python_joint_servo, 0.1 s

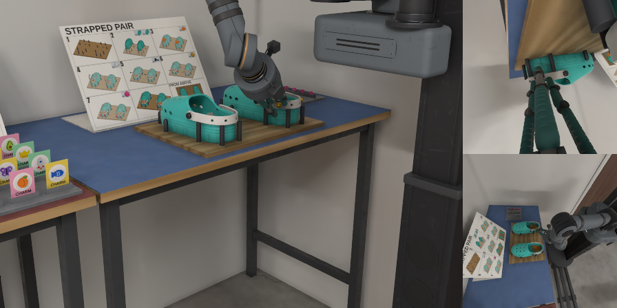R joints -59 49 77 130 -142 76 -23, 451 -47 78, 34 -73 -59, 66 63 -41, 29. Torso joints 869. Base. Camera -588 1031 449, 71 -63 -32, -66 -75 0
arm.servo_j([-1.030, 0.864, 1.346, 2.270, -2.477, 1.330, -0.393])
arm.gripper.move(0.029)
torso.move(0.869)
base.move(0.000, 0.000, 0.000)

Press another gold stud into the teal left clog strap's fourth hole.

arm.servo_j([-1.046, 0.857, 1.255, 2.334, -2.432, 1.297, -0.384])
